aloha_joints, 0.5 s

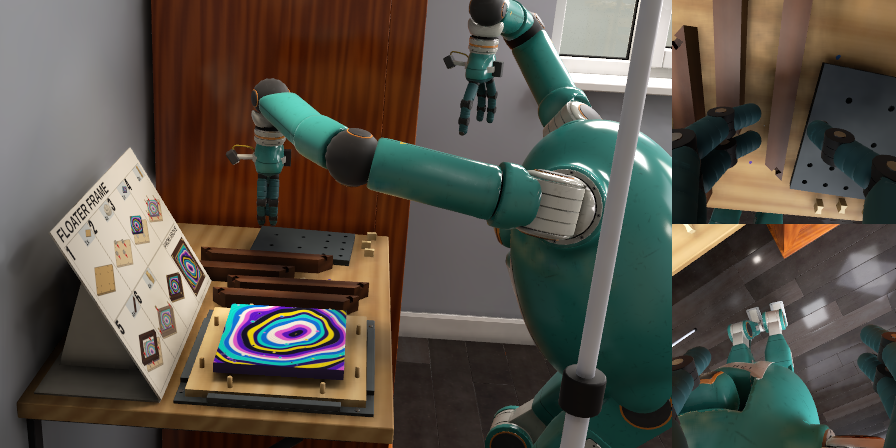R joints 147 83 -69 129 -41 101 5, 281 -177 283, 0 0 -100, -17 -99 0, 113, tips 0 -65 145, 12 64 147, -12 65 146. L joints 118 45 -76 63 -82 96 -24, 622 120 118, 0 0 -100, 36 -93 0, 34, tips 0 26 145, 12 -25 147, -12 -25 146. Torso joints 400. Base. Camera -13 1618 736, 29 -89 -36, -94 -33 5
[2.063, 0.779, -1.321, 1.106, -1.438, 1.670, -0.414, 0.27, 0.000, 0.026, 0.145, 0.012, -0.025, 0.147, -0.012, -0.025, 0.146, 2.559, 1.450, -1.205, 2.253, -0.723, 1.769, 0.091, 0.89, 0.000, -0.065, 0.145, 0.012, 0.064, 0.147, -0.012, 0.065, 0.146, 0.400, 0.000, 0.000, 0.000]

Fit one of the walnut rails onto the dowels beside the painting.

[2.022, 1.073, -1.275, 1.453, -1.396, 1.696, -0.379, 0.27, 0.000, 0.026, 0.145, 0.012, -0.025, 0.147, -0.012, -0.025, 0.146, 2.559, 1.451, -1.205, 2.254, -0.723, 1.769, 0.090, 0.89, 0.000, -0.065, 0.145, 0.012, 0.064, 0.147, -0.012, 0.065, 0.146, 0.400, 0.000, 0.000, 0.000]
